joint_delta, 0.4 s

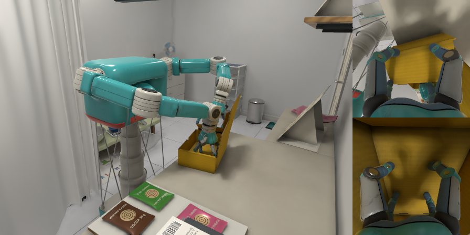R joints 85 20 -85 71 -91 76 101, 492 -24 815, 0 0 -100, -83 56 0, 89, tips 0 -51 123, 51 0 123, 0 51 123, -51 0 123. L joints 87 51 -84 100 -73 66 98, 444 118 901, -11 -29 -95, 79 55 -26, 114, tips 0 54 123, 40 0 124, 0 -74 120, -50 0 124. Torso joints 405. Base. Camera 857 -856 1327, -51 79 -34, 84 55 2

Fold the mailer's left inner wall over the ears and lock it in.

R491497493498494492500499t500500500i503500501m500499500r494500500 L512504492509459486518501t500513500i526500499m500511504r482500499
